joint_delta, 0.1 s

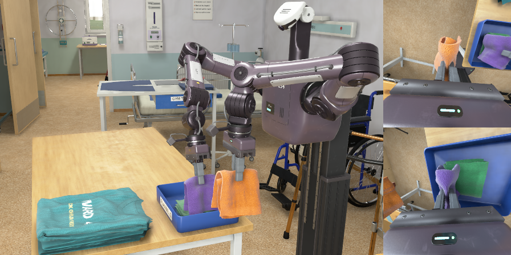R joints 112 17 -119 103 -43 16 0, 449 49 973, 0 33 -94, -1 -94 -33, 10. L joints 144 53 -137 117 -76 26 -36, 428 280 1077, 0 0 -100, 0 -100 0, 9. Torso joints 759. Base. Camera 946 1279 1530, -34 -90 -27, -94 35 0

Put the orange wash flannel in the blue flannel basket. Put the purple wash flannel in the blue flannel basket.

R491546483524530485473495 L500500500500500500497496 B500500500
